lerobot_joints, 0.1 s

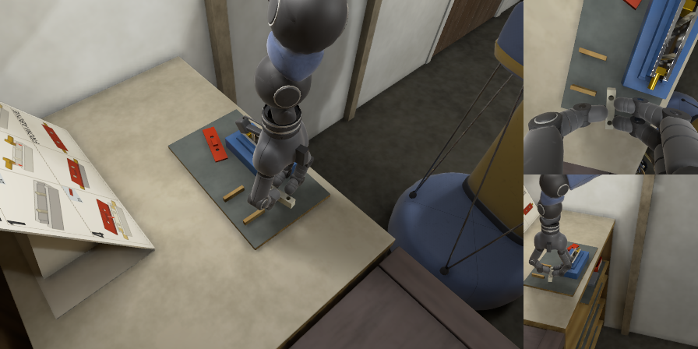R joints 109 18 -117 93 -68 16 -45, 818 -35 851, 1 0 -100, -88 -47 -1, 7, tips 0 -16 159, 15 14 160, -15 14 160. Torso joints 585. Base. Camera 998 320 1422, -23 -57 -79, -91 41 -2
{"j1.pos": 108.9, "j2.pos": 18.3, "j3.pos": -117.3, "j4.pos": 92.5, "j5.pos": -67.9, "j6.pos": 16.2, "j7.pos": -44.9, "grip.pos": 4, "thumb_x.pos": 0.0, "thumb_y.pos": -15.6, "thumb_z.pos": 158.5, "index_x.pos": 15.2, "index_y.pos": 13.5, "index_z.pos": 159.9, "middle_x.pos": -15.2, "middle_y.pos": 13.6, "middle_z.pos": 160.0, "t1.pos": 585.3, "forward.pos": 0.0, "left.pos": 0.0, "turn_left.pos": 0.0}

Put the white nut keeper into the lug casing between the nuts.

{"j1.pos": 110.9, "j2.pos": 21.8, "j3.pos": -116.9, "j4.pos": 94.7, "j5.pos": -69.4, "j6.pos": 17.1, "j7.pos": -42.7, "grip.pos": 0, "thumb_x.pos": 0.0, "thumb_y.pos": -11.6, "thumb_z.pos": 156.5, "index_x.pos": 15.2, "index_y.pos": 11.0, "index_z.pos": 158.9, "middle_x.pos": -15.2, "middle_y.pos": 10.6, "middle_z.pos": 159.0, "t1.pos": 584.5, "forward.pos": 0.0, "left.pos": 0.0, "turn_left.pos": 0.0}
